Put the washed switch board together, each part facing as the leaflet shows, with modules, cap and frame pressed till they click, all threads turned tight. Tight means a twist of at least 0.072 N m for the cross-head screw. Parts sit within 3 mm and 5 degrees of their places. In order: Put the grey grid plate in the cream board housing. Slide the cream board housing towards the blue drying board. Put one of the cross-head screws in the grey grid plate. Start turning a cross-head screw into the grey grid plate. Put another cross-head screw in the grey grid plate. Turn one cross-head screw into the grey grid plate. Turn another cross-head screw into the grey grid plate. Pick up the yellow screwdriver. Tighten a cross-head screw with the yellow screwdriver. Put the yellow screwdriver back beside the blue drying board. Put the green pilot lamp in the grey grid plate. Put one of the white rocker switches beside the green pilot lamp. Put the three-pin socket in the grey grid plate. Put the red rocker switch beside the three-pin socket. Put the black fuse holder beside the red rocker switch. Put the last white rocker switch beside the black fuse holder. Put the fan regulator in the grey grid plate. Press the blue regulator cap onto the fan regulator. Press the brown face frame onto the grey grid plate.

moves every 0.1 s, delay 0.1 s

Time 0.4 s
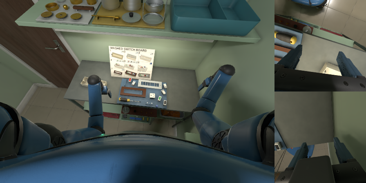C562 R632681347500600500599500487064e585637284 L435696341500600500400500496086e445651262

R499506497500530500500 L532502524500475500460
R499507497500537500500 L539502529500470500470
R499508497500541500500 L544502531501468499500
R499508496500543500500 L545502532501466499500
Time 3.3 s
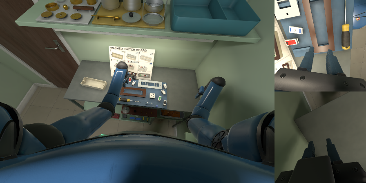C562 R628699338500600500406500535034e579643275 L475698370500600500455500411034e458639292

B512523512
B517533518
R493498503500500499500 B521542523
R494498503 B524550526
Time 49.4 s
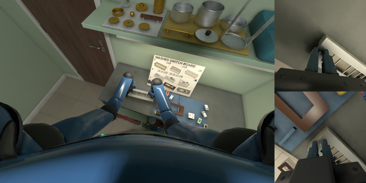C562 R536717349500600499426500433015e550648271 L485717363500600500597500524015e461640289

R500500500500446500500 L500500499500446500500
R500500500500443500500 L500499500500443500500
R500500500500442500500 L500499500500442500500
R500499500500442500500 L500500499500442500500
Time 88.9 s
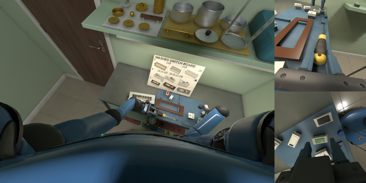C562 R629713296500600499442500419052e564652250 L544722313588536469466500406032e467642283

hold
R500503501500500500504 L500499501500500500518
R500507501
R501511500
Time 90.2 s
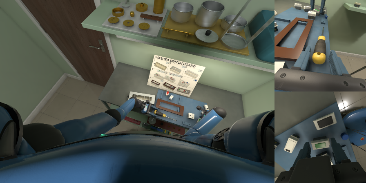C562 R629720296500600500441500419056e564652250 L544721313588536469466500406050e467642282

L489477503
L489476503
L490479503
L493486503
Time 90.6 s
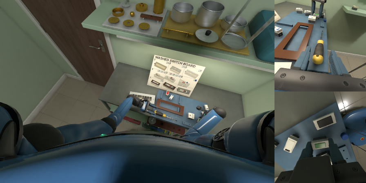C562 R629720296500600500442500419044e564652250 L540712315588536469466500406050e460648272

L497491502499501499500
hold
hold
hold
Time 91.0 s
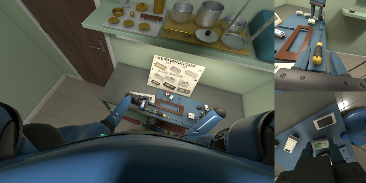C562 R629720296500600500442500419044e564652250 L538708315588535468466500406050e458648270

hold
R500493499 L496494501
R500486500 L491489503501500500500
R497475501 L481483507505501500500
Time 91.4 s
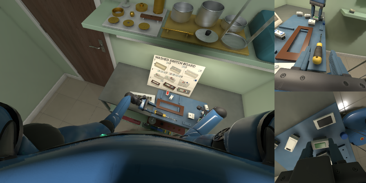C562 R629718296500600500442500419044e564652250 L537706316588535468466500406050e458648270

R490467504500499500500 L471480513511504501500
R473472512500498500500 L460487519522510503500
R456484520499497501500 L453497525533515504500
R448494525499496501500 L450503528537519505500
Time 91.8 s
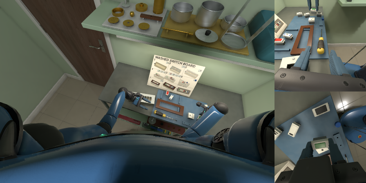C562 R620706300501600500443501418044e561652248 L522700323583546470456522413050e453650267

R446499526500496501500 L450505528537522506500
R446500526501496500500 L450505528536525506500
R446500525501496501500 L451505528534527507500
R445501525500496501500 L450505528532529508500
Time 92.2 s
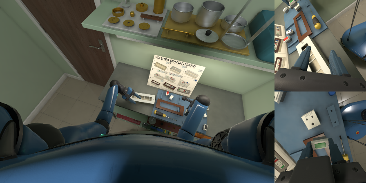C562 R597705311501600500448500414044e556652244 L500702335569568475430556456050e451649270

R445501526500496501500 L449504528530531509500
R446500526501496501500 L449504529528533510500
R446500526501496501500 L449504529527534510500
R445501526500496501500 L448504529525535511500
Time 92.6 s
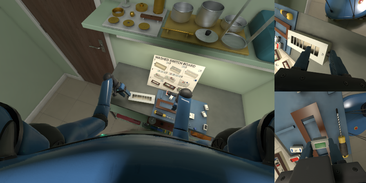C562 R573705323501600500453500412044e556652244 L477704348549585482417552519050e448646278

R445500525500496501500 L448503529522537512500
R445500525500496501500 L449503529519538513500
R445500526500496501500 L449503528517538514500
R445500526500496501500 L452502527514536514500
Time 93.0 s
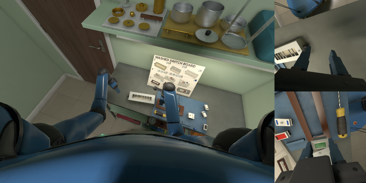C562 R549705334501600500459500409044e555652253 L455705360525596490437524574050e445643285

R446500526501496501500 L456501525511533513500
R446500526501496501500 L465501519508527511500
R445500525500496501500 L474501514505521509500
R445499525500496500500 L482500510503515506500
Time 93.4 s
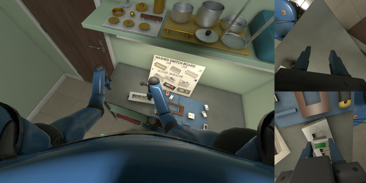C562 R526705345500600500464500407044e549649266 L437706369506600498475504597050e443640291

R446499525500496500500 L487499508502510504500
R450500523500496501500 L493500504501506503500
R455500521501496501500
R462500517501497501500 L500500500
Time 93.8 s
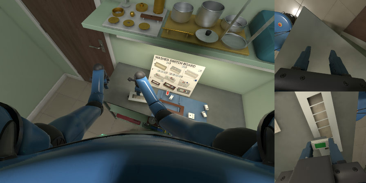C562 R503705356500600499470500405044e538642282 L433706372500600500488500599050e442639293

R471500513500498501500
R482502508
R490503504
R496502502
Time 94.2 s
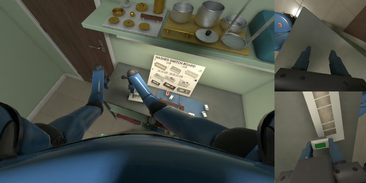C562 R492706361500600500472500404044e530634291 L432706372500600500488500599050e442639293

hold
hold
R500495499
R500492498500499500500
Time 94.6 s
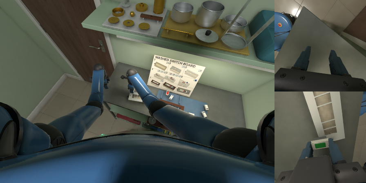C562 R491706361500600500472500404044e529634292 L432706372500600500488500599050e442639294

R500492489500496499500
R500494479500493499500
R500500477500493500500
R500506482500495500500
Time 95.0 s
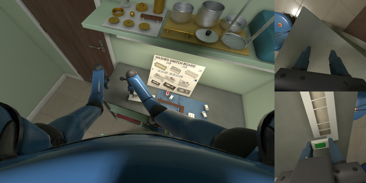C562 R491703355500600500479500402044e531637287 L432706372500600500488500599050e442639293

R500508490
R500507497
hold
R500501501
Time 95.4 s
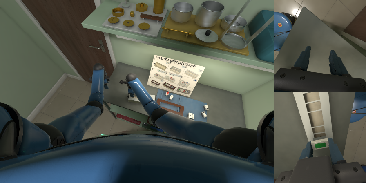C562 R491707352500600500483500402044e532640283 L432706373500600500488500599050e442639294

hold
hold
hold
hold
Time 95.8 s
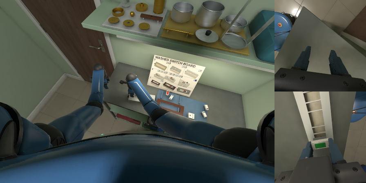C562 R491707352500600500482500402044e532640283 L432706372500600500488500599050e442639294

R501505499
R502509499
R502510500
R501509500
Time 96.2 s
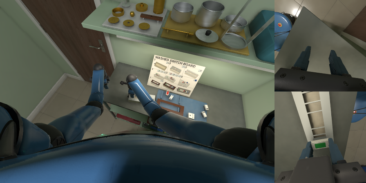C562 R492709351500600500482500402044e532640283 L432706372500600500488500599050e442639293

R501506500
R501503500
R500501500
R499501500
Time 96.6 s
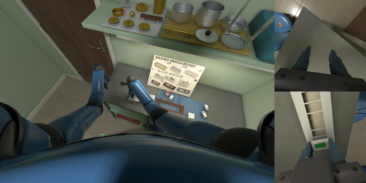C562 R492712352500600500482500402044e532640284 L432706373500600500488500599050e442639294

R499502500
R499501499
R500501499
R501501499
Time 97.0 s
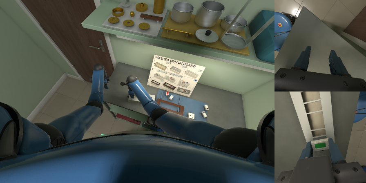C562 R492712351500600500482500402044e532639283 L432706372500600500488500599050e442639293

hold
R501500499
hold
hold
R500504500
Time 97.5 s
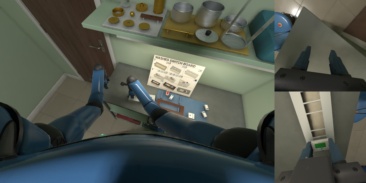C562 R492712351500600500482500402044e532640283 L432706372500600500488500599050e442639294

R500508500
R500509500
R500509500
R500509500
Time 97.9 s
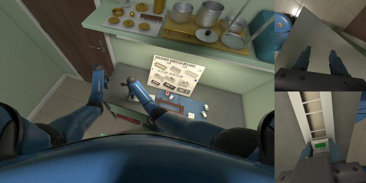C562 R492715352500600500482500402044e531639284 L432706373500600500488500599050e442639294

R500512500
R500512500
hold
R500505500
